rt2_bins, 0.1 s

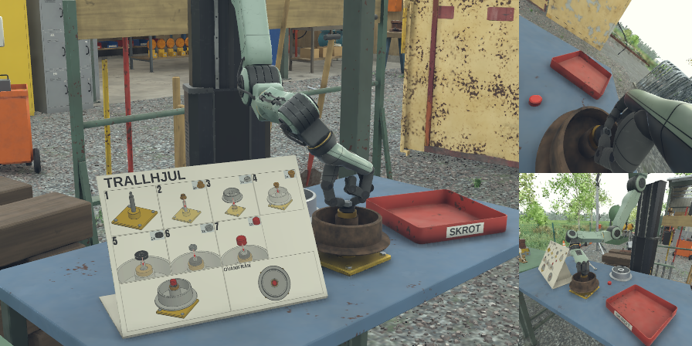R 594 103 126, 1 4 -100, -3 100 4, 5, tips 23 39 128, 24 71 130, 8 54 76, -13 52 67. Base. Camera 2029 -529 614, -93 27 -25, 28 96 0

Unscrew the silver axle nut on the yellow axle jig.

0 128 128 128 128 129 156 255 128 128 128 128 128 128 128 128 128 128 128 128 128 128 128
